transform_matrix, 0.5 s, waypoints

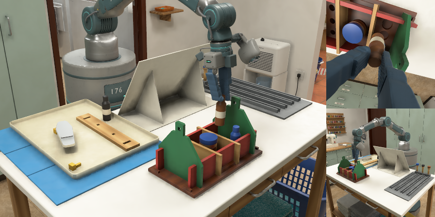R 794 -9 1061, 16 0 -99, -7 100 -1, 19. Base. Camera 1523 -845 1513, -71 57 -41, 63 78 -1
matrix: -0.985 -0.066 0.159 0.794 -0.067 0.998 0.001 -0.009 -0.159 -0.010 -0.987 1.061; gripper: 0.019
base: 0.000 0.000 0.000

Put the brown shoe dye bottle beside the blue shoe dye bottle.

matrix: -0.982 -0.093 0.162 0.804 -0.093 0.996 0.010 0.007 -0.162 -0.005 -0.987 0.994; gripper: 0.000
